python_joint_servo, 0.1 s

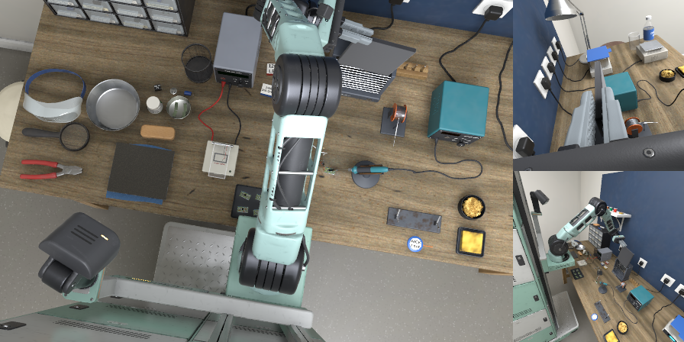R joints 2 43 15 95 -79 95 140, 748 -252 1200, -4 -97 -25, -100 4 0, 9. Torso joints 802. Camera 213 -73 2300, 17 1 -99, 16 -99 2
arm.servo_j([0.031, 0.752, 0.270, 1.662, -1.374, 1.655, 2.447])
arm.gripper.move(0.009)
torso.move(0.802)

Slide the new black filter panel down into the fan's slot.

arm.servo_j([0.023, 0.756, 0.266, 1.660, -1.377, 1.664, 2.450])
arm.gripper.move(0.000)
